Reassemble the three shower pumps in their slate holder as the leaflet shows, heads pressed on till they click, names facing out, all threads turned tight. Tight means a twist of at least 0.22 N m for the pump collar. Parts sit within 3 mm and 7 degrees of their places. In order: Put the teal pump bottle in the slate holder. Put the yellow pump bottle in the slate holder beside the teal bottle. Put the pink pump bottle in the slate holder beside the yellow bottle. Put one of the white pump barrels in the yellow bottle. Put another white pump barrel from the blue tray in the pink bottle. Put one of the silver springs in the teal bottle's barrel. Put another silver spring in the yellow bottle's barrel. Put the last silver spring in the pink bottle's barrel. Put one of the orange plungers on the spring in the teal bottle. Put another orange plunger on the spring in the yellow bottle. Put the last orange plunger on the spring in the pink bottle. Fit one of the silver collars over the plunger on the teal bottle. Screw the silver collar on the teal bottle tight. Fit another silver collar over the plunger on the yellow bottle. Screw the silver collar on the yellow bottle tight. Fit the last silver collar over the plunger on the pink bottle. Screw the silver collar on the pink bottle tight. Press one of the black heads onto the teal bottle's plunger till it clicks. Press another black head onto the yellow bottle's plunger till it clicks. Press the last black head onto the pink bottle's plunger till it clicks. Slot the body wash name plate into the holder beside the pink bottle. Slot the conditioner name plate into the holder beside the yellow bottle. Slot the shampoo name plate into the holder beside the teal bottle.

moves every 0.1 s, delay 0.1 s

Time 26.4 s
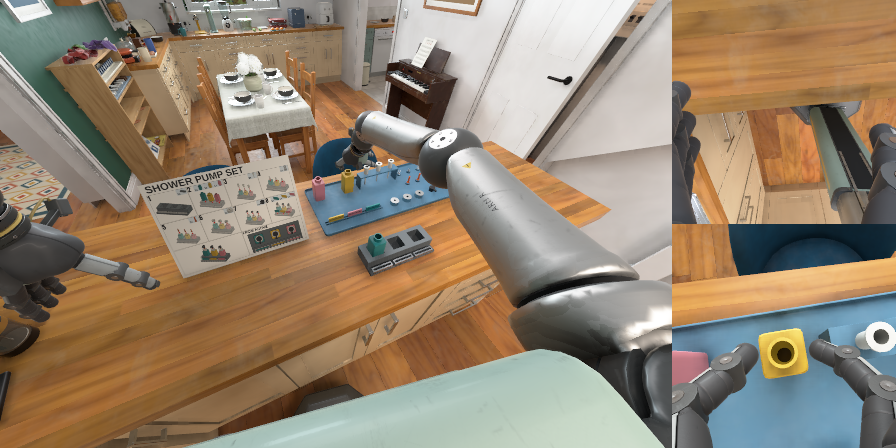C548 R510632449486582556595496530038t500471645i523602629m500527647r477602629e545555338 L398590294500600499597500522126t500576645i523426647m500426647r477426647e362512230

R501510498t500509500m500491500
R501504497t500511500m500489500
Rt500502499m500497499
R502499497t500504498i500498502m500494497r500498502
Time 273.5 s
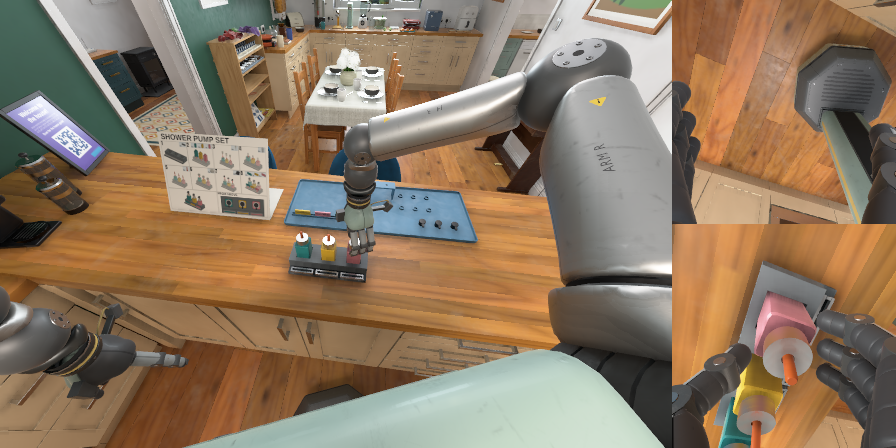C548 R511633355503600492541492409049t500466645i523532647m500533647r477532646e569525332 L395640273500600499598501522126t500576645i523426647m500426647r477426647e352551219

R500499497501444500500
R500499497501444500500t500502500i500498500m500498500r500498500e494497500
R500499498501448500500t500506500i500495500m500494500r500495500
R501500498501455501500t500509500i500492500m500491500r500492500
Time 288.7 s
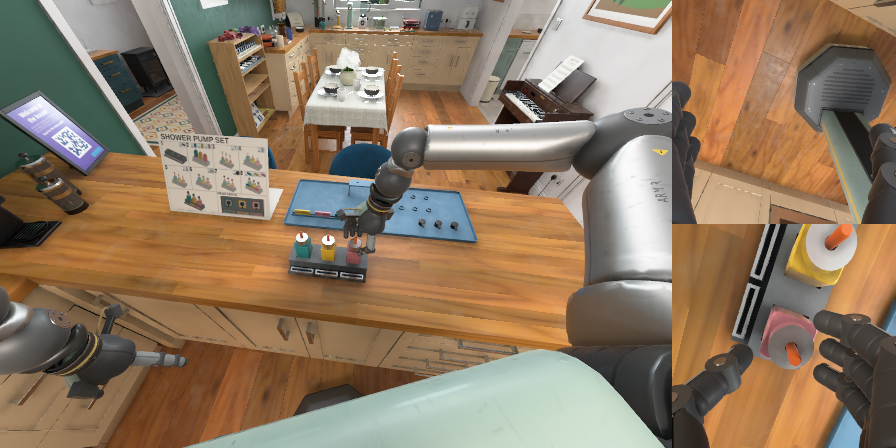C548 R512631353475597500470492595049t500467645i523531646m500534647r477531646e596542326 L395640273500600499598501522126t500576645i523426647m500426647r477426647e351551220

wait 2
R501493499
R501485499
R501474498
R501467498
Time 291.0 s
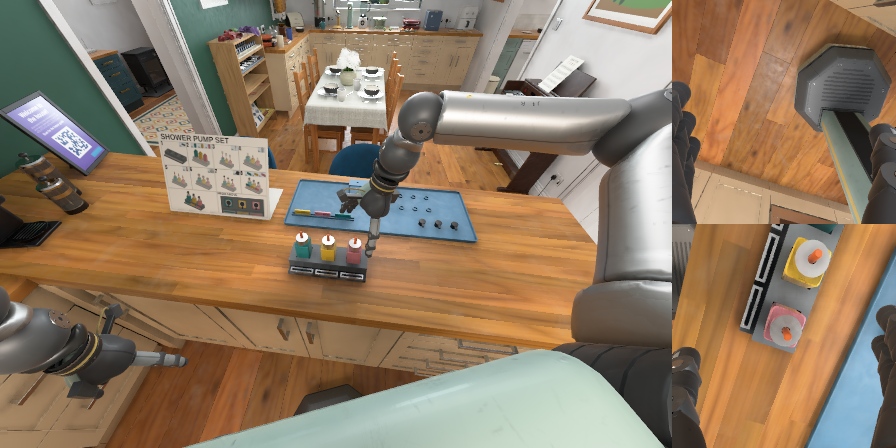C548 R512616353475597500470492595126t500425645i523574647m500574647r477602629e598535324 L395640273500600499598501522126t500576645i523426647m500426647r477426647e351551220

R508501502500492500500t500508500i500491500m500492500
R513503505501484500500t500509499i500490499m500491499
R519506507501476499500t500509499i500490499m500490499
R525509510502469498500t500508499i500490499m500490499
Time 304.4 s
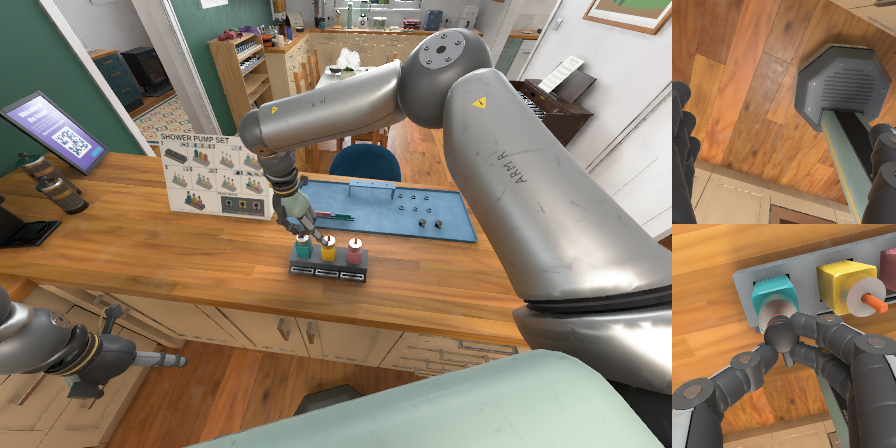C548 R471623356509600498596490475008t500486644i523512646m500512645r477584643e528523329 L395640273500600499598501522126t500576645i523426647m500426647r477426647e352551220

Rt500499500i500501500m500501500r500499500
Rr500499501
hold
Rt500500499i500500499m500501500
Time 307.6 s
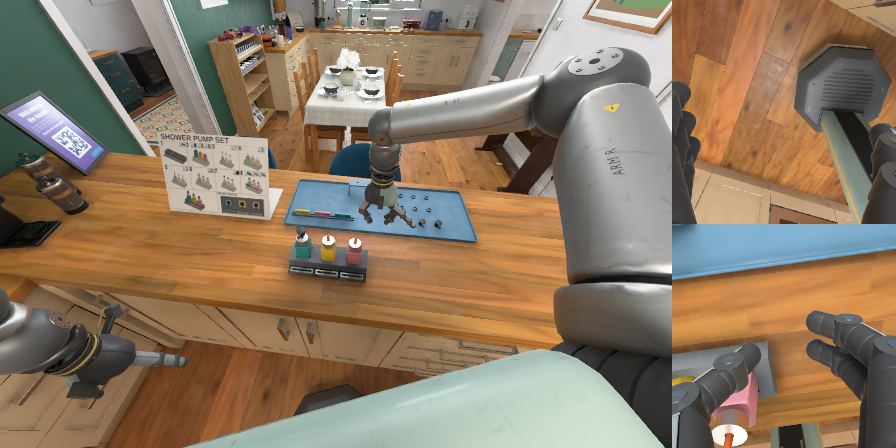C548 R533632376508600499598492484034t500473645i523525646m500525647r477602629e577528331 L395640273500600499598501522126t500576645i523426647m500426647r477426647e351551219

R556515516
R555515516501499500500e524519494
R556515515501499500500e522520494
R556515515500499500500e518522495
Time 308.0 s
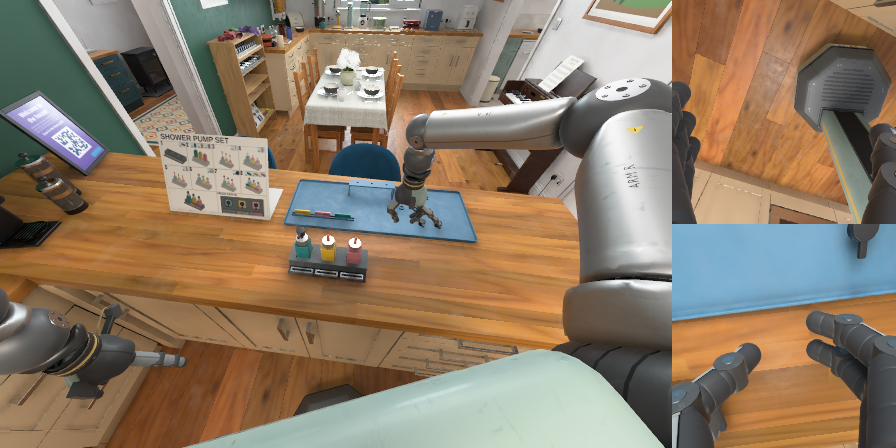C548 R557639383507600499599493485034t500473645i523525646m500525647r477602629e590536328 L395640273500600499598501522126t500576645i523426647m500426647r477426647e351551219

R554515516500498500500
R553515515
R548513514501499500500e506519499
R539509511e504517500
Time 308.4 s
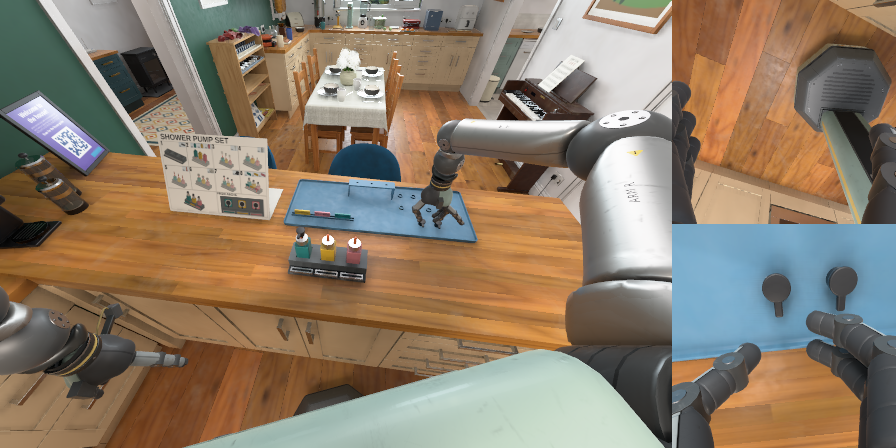C548 R581646390507600499599493487034t500473645i523525646m500525647r477602629e596543326 L395639273499600499598501522126t500576645i523426647m500426647r477426647e351551219

R528507506e498508502
R517504504501499500500e497504502
R507501501
hold
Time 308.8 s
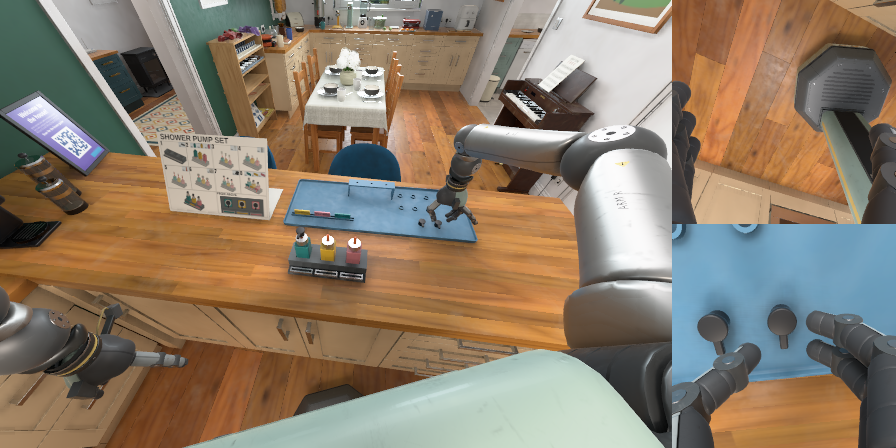C548 R593650394506600499599494489034t500473645i523525646m500525647r477602629e597548326 L394639273499600499598501522126t500576645i523426647m500426647r477426647e351551219

hold
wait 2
R499499499
R498499499
hold
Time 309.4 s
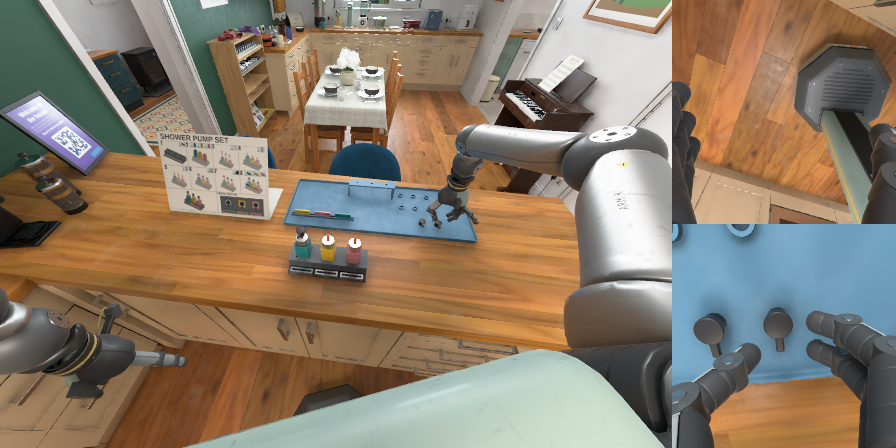C548 R594650394506600500599494489034t500473645i523525646m500525647r477602629e597548326 L395639273499600499598501522126t500576645i523426647m500426647r477426647e351551219

hold
hold
R500503498
R500506498500501500500
R500511498
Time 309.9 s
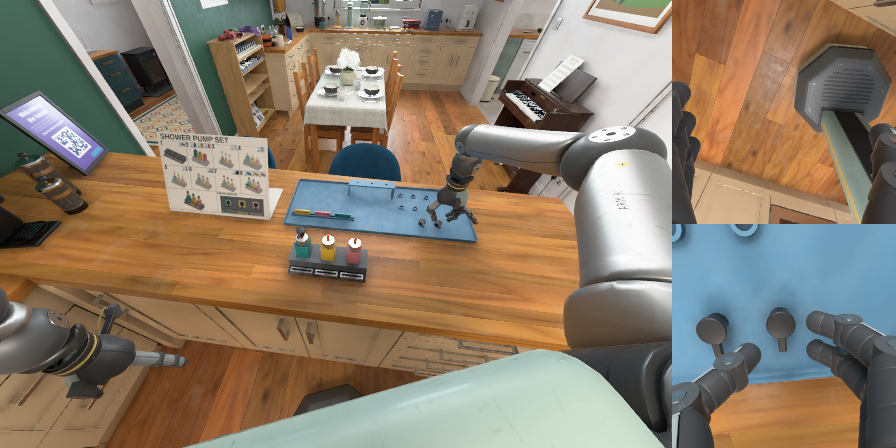C548 R593650394506600500599494489034t500473645i523525646m500525647r477602629e597548326 L395639273499600499598501522126t500576645i523426647m500426647r477426647e351551219

R500513498t500502500i500499500m500498500
R500512498t500505500i500495500m500495500
R500508499500500500500t500509500i500492500m500492500
R500503499t500511500i500490500m500489500
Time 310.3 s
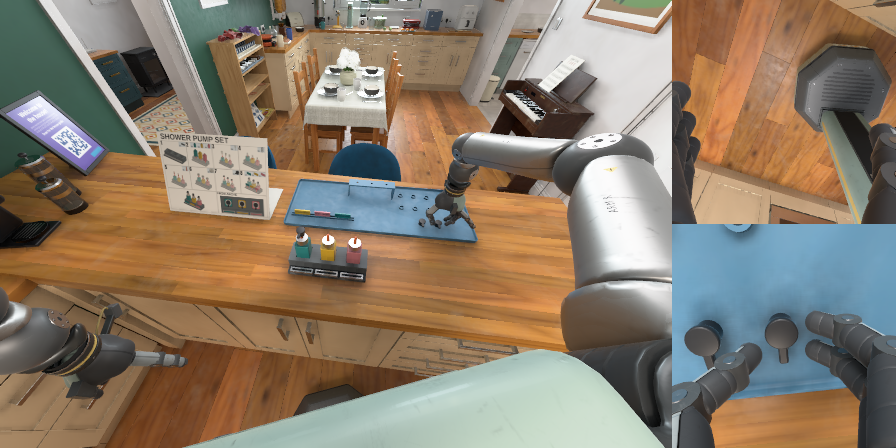C548 R593656394506600499599493488030t500475645i523524646m500523647r477602629e596551327 L395639273499600499598501522126t500576645i523426647m500426647r477426647e351551219

Rm500493500
Rt500504499i500497500m500497499r500499501
Rt500506497i500496498m500495498r500496504
Rt500507497i500495498m500494498r500494505
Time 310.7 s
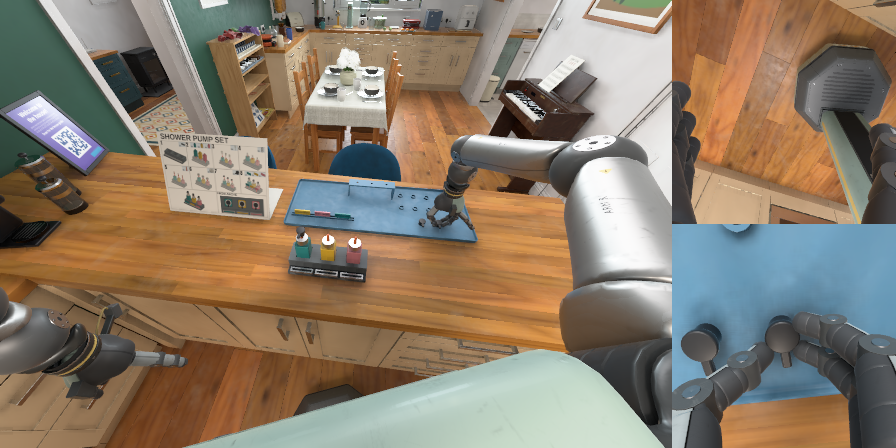C548 R593656394507600499599493488014t500483645i523516647m500515647r477602629e596552327 L395639273499600499598501522126t500576645i523426647m500426647r477426647e351551219

Rt500507497i500494498m500494498r500494505
Rr500494505
Rr500494505
R500498499t500509497i500493498m500493498r500493505
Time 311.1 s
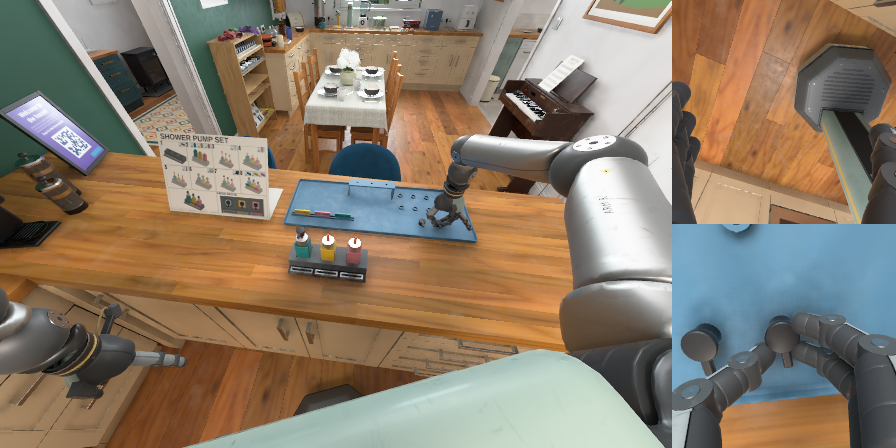C548 R593657394507600499599493488011t500485644i523514646m500514646r477596635e596552327 L395639273499600499598501522126t500576645i523426647m500426647r477426647e351551219

R500493499t500518492i500486494m500486494r500497502
R497486497t500526486i500479490m500479490r500498501
R486478493500501500500i500479490r500497502
R474473488t500525486i500479490r500495503
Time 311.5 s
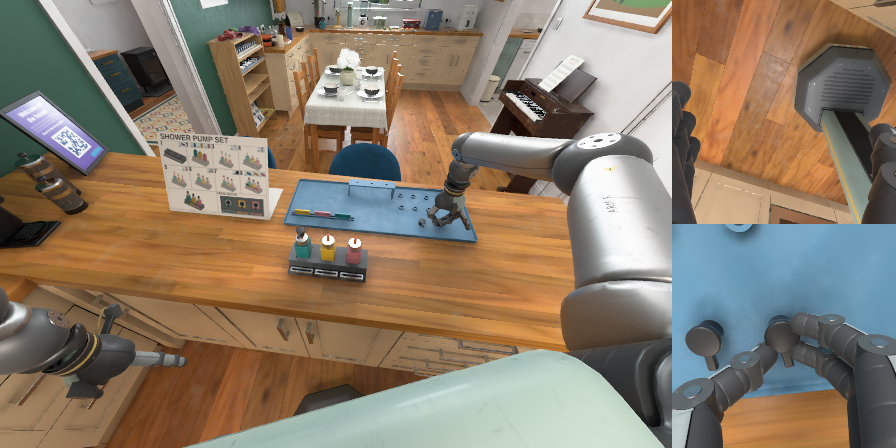C548 R593654393507600499599493488008t500486644i523514646m500512646r477591639e596550327 L395639273499600499598501522126t500576645i523426647m500426647r477426647e351551219

R461472482t500520489i500482492r500495503
R451474478499501500500t500515492i500496500m500485494r500496502
R446475476499502500500t500491505i500516510m500505503r500516488
R453479479t500492504i500515509m500503502
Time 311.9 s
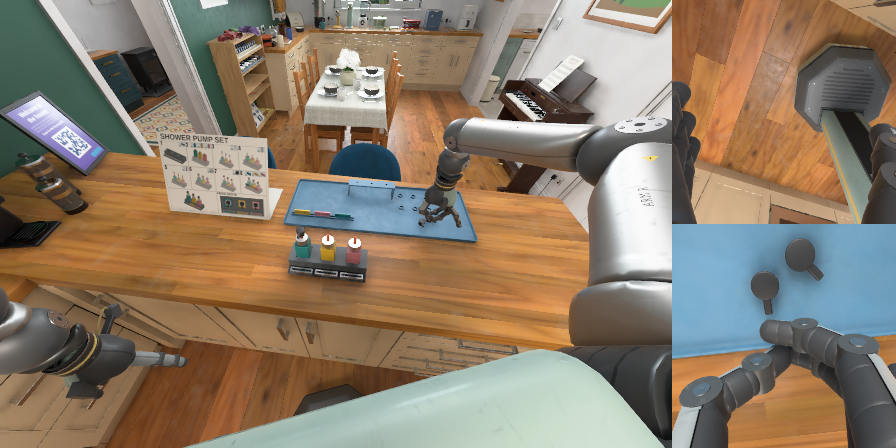C548 R577643387507600499599493487000t500497640i523494637m500508644r477585642e599543325 L395639273499600499598501522126t500576645i523426647m500426647r477426647e351551219

R474488488t500492504i500513506m500502502
Ri500506502
hold
hold
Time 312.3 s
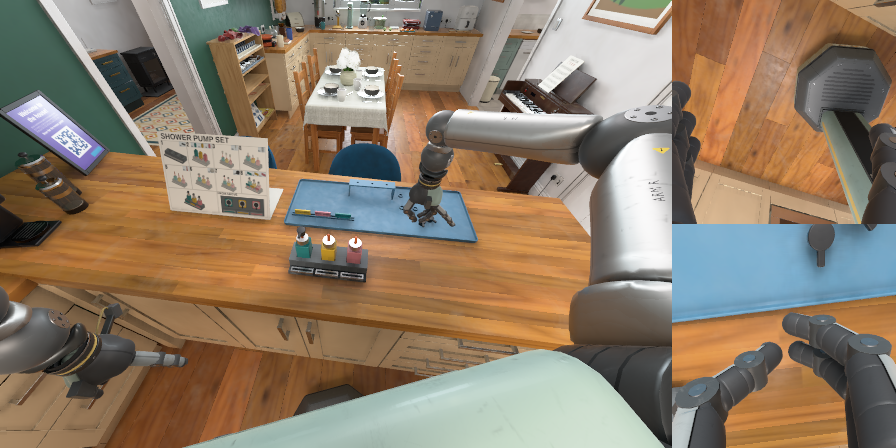C548 R565637382507600499599493485004t500489644i523509646m500511646r477602630e598541325 L395639273500600499598501522126t500576645i523426647m500426647r477426647e352551220

R504502502t500495500i500505500m500503500
R508506506t500492500i500508500m500507500
R515512514500499500500t500489500i500510500m500510500
R522518520t500488500i500511500m500511500
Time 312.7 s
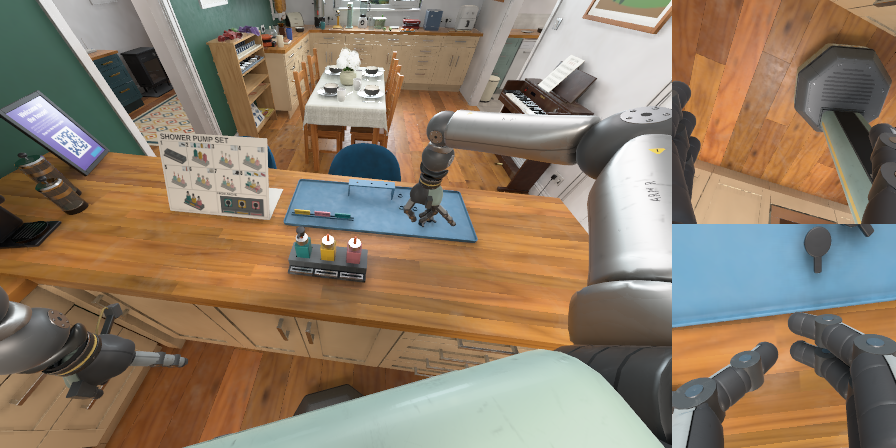C548 R566639383507600499599493485011t500485645i523514646m500514646r477602630e597542326 L395639273499600499598501522126t500576645i523426647m500426647r477426647e351551219

R525521524501498500500m500508500
R524520523
R519514517501499500500
R511508509
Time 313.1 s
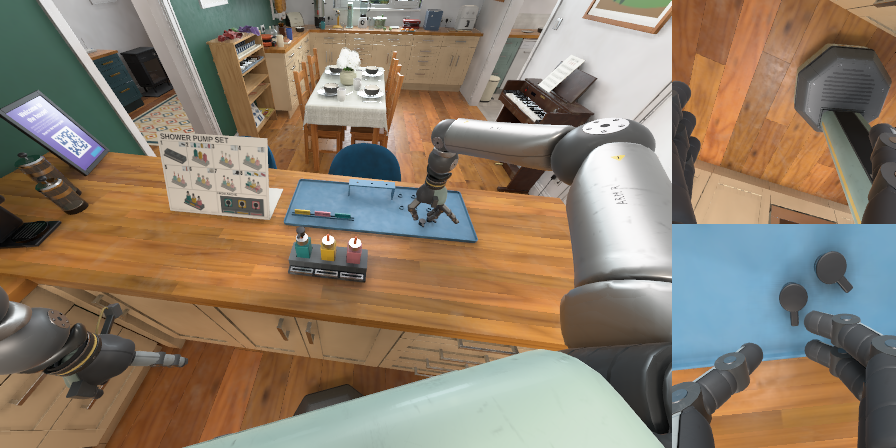C548 R576647393507600499599493488032t500474645i523524646m500524647r477602630e592547329 L395639273499600499598501522126t500576645i523426647m500426647r477426647e351551219

R505503503
hold
hold
hold
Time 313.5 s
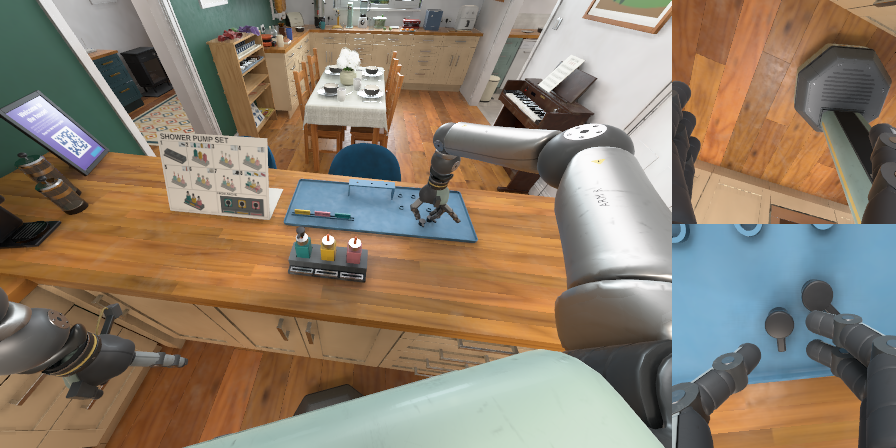C548 R579650396507600499599493488034t500473645i523525646m500525647r477602630e591549330 L395639273500600499598501522126t500576645i523426647m500426647r477426647e351551219

hold
R499499499 B500499500
R498499498 B500498500
R497499497 B499496501
R496499497 B499494501
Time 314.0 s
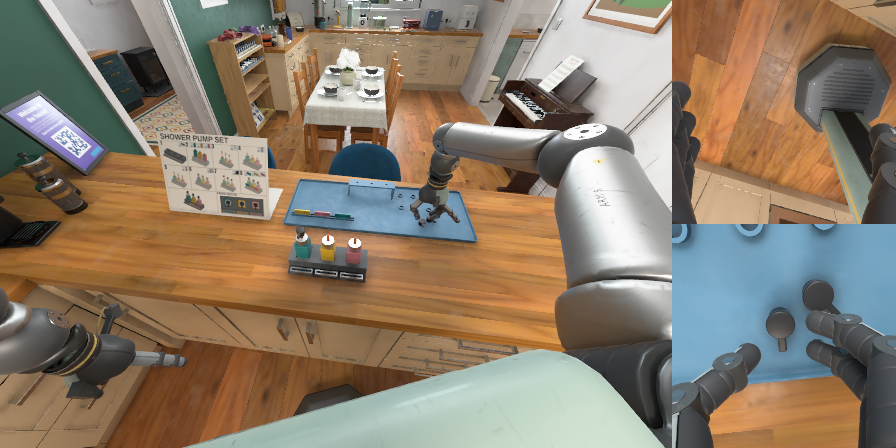C548 R578650396507600499599493488034t500473645i523525646m500525647r477602630e591549330 L395639273500600499598501522126t500576645i523426647m500426647r477426647e351551219

R495499497 B499492501
R494500498 B499490501
R492500498 B499489502
R491500497 B499488502
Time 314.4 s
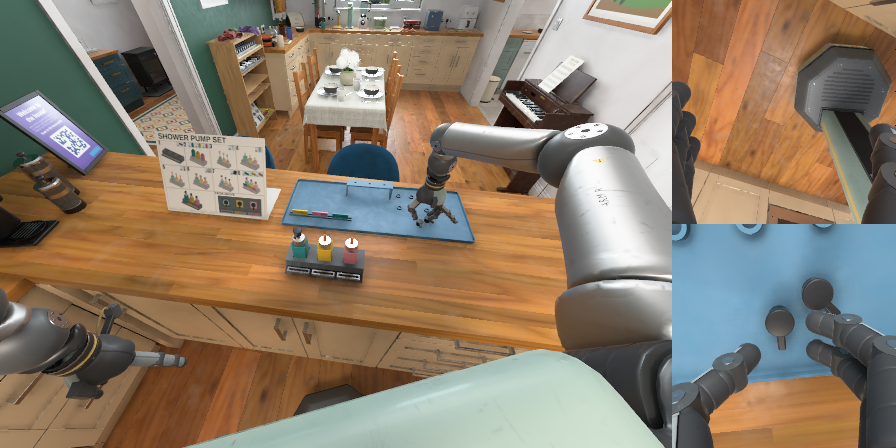C548 R575650395507600500599493488034t500473645i523525646m500525647r477602630e591549330 L395639273500600499598501522126t500576645i523426647m500426647r477426647e352551219

R490499496500501500500 B498487502
R489499496 B498486502
R489499495 B498485502
R489499495 B498484502
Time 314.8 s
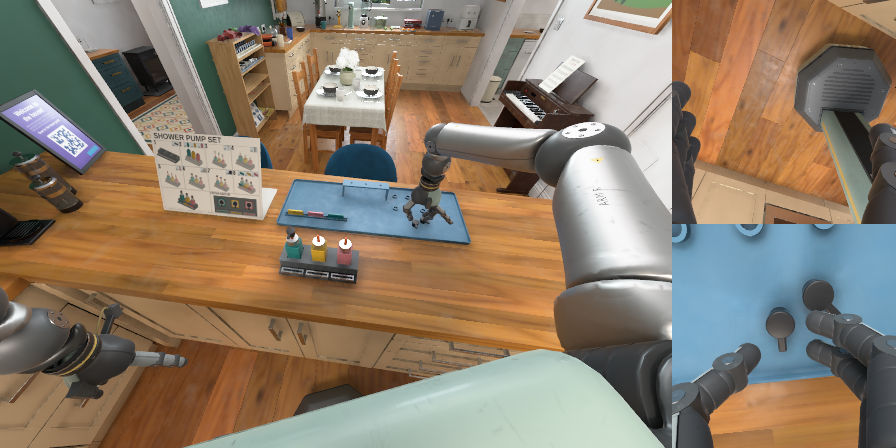C548 R571650394507600499599493487034t500473645i523525646m500525647r477602630e589548330 L395639273500600499598501522126t500576645i523426647m500426647r477426647e351551219

R488500496 B498484503
R488499497500501500500 B498484503
R487499496 B498484502
R487499496 B498484502
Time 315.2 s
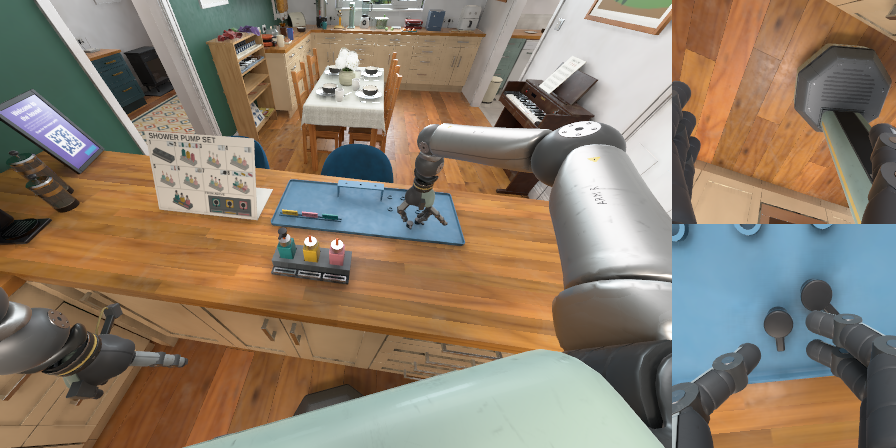C548 R566650393507600499599493486034t500473645i523525646m500525647r477602630e588548331 L395639273499600499598501522126t500576645i523426647m500426647r477426647e351551219

R488500496 B498484503
R489499496500501501500 B498485503
R490499496 B498486502
R490499497 B499487501
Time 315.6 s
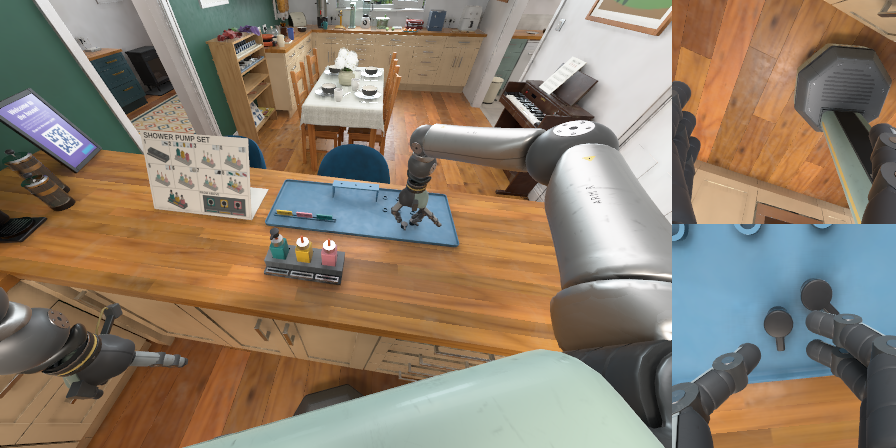C548 R561650392507600499599493486034t500473645i523525646m500525647r477602630e586548332 L395639273500600499598501522126t500576645i523426647m500426647r477426647e351551219

R490499497 B499488502
R491499498 B499489502
R493499498 B499490502
R494499497500501500500 B499492501
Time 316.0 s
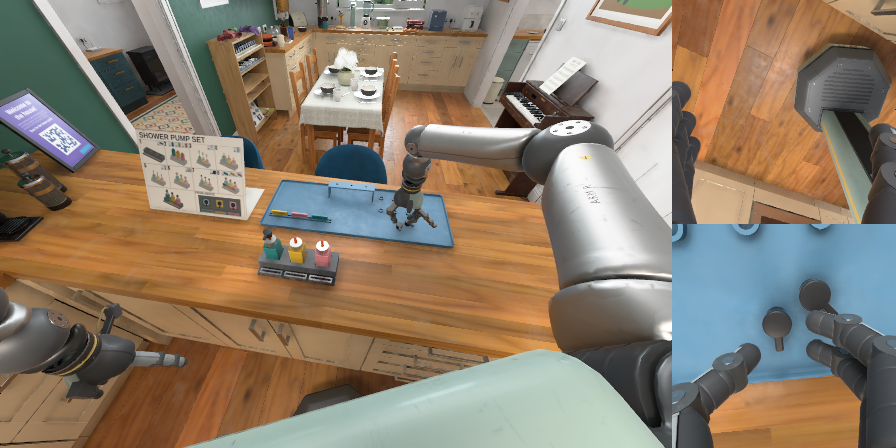C548 R556650391506600499599494485034t500473645i523525646m500525647r477602630e585549332 L395639273499600499598501522126t500576645i523426647m500426647r477426647e351551219

R496499497 B499494501
R497499498 B499495500
R498499499
hold
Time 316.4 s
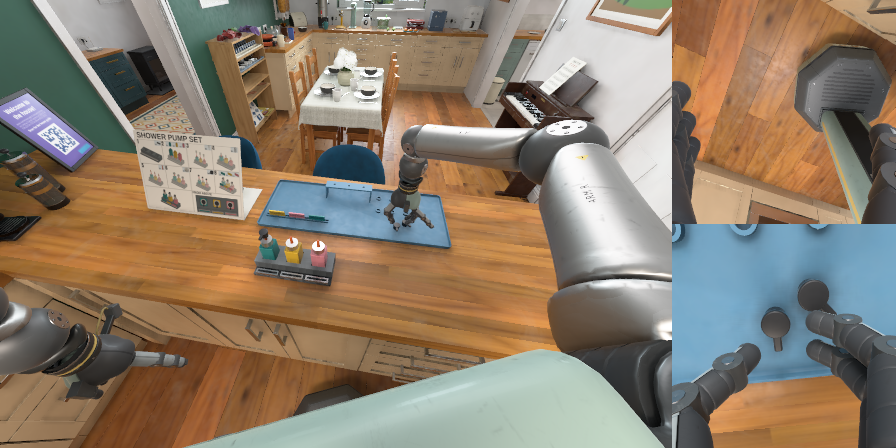C548 R554650391506600499599494484034t500473645i523525646m500525647r477602630e584549333 L395639273499600499598501522126t500576645i523426647m500426647r477426647e351551219

hold
hold
R502499499500498500500
R504499500500494500500
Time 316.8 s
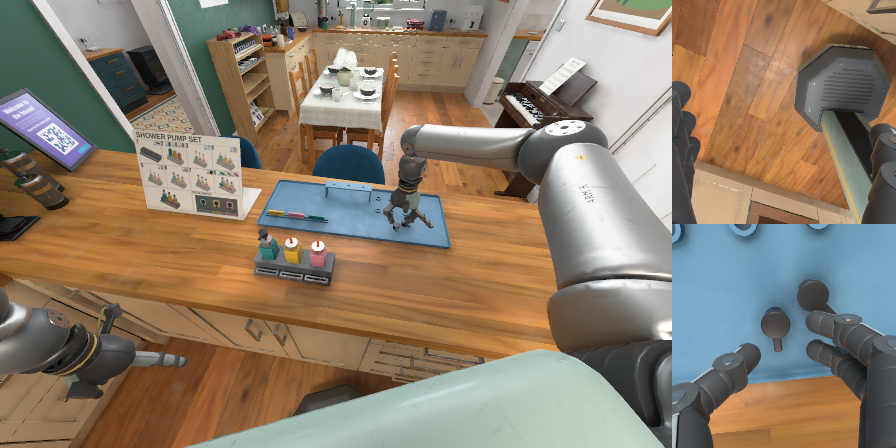C548 R554650391506600499599494484034t500473645i523525646m500525647r477602630e584549333 L395639273500600499598501522126t500576645i523426647m500426647r477426647e351551219

R506500501500489500500
R508500503500484500500
R511500504501479500500
R513500504501476500500
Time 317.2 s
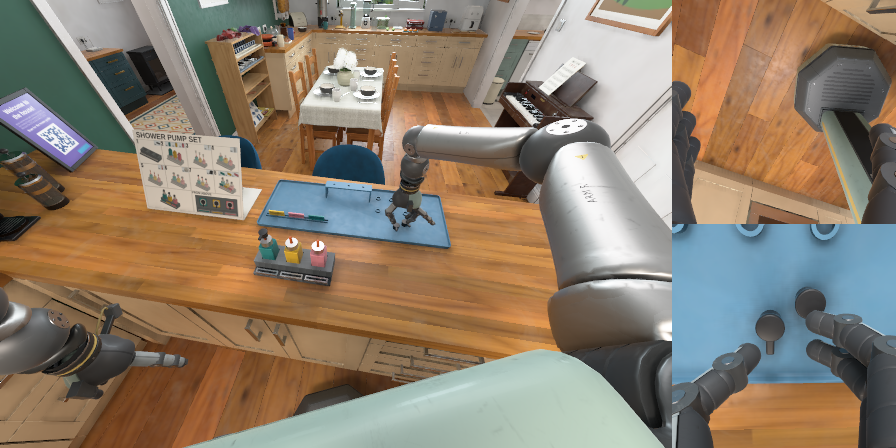C548 R556650392506600500600494500034t500473645i523525646m500525647r477602630e584548333 L395639273500600499598501522126t500576645i523426647m500426647r477426647e351551219

R513500504500475500500
R513499505500475499500
R511500505501477500500
R509500503501481500500
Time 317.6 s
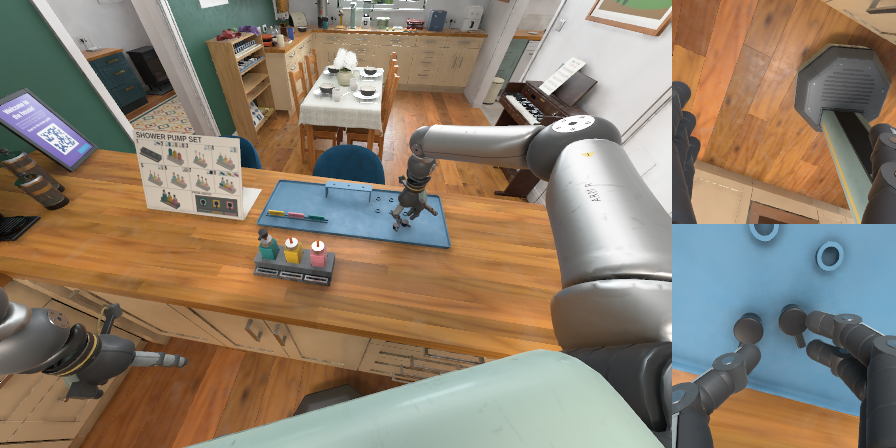C548 R561650394506600502593493536034t500473645i523525646m500525647r477602630e586546332 L395639273500600499598501522126t500576645i523426647m500426647r477426647e351551219

R507500501500487500500
R504499500500492500500
R502499500
hold
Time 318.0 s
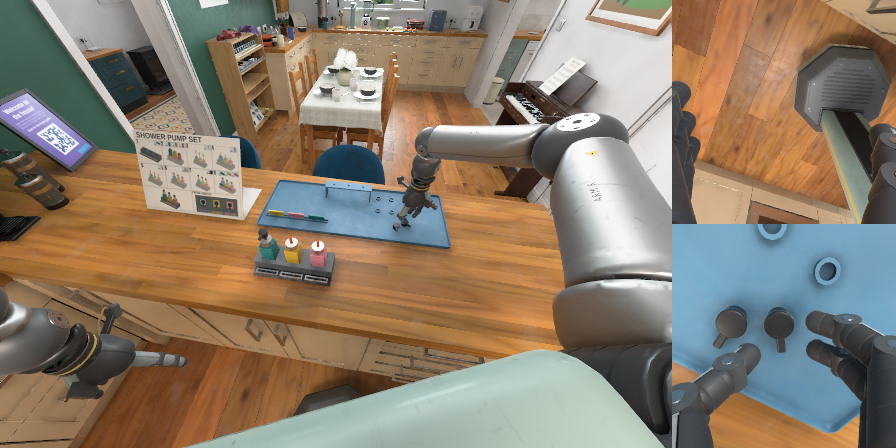C548 R564650396505600504583493555034t500473645i523525646m500525647r477602630e587545331 L395639273500600499598501522126t500576645i523426647m500426647r477426647e351551219

hold
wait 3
R501499498
hold
R501499499
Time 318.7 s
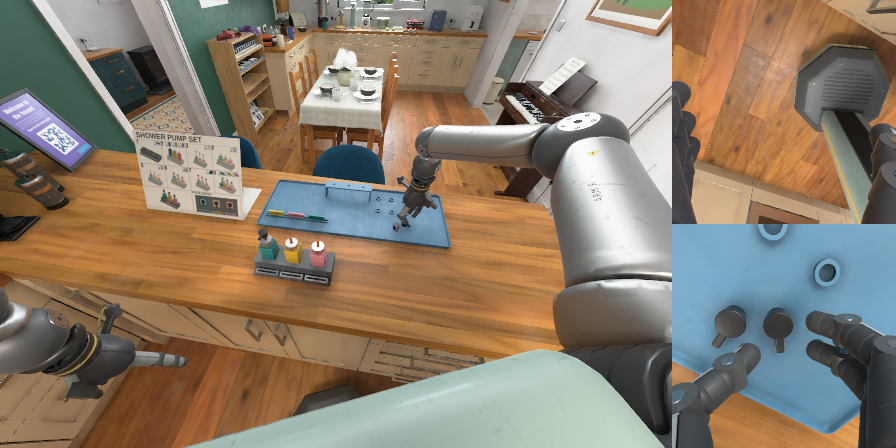C548 R564650396506600504583493556034t500473645i523525646m500525647r477602630e587545331 L395639273500600499598501522126t500576645i523426647m500426647r477426647e351551219

hold
hold
R500503498t500501500i500499500m500498500
R500507498t500500501i500499500m500499500
R500510498t500503499i500497499m500497499r500499501
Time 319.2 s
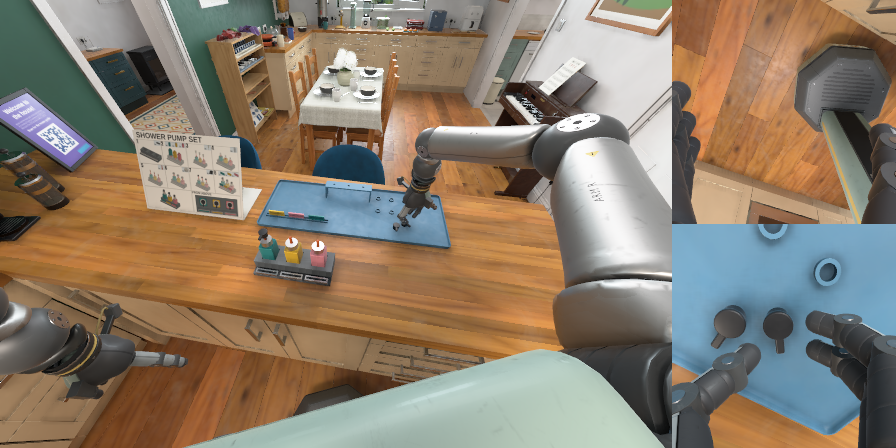C548 R564651395506600504583493556033t500473645i523524646m500524647r477602630e587546331 L395639273500600499598501522126t500576645i523426647m500426647r477426647e351551219

R500511499t500501500i500499500m500499500r500500499
R500510498t500504500i500496500m500496500
R500508499t500507501i500493501m500493501r500501499
Rt500510500i500490500m500490500
